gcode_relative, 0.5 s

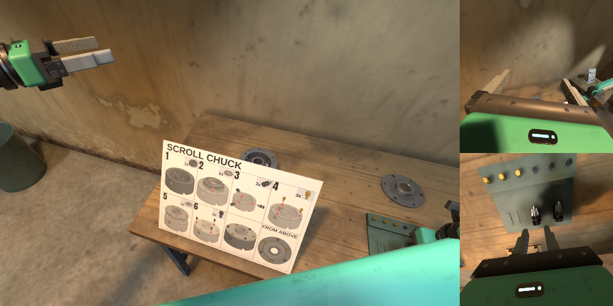R 188 -538 63, 0 1 -100, -49 -87 -1, 33. L 576 149 508, 43 -90 -7, -89 -44 14, 110. Base. Camera 129 -16 690, 63 -12 -76, -19 -98 0

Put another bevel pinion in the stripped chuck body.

T1 G91 G1 X-2.1 Y-0.8 Z-4.7
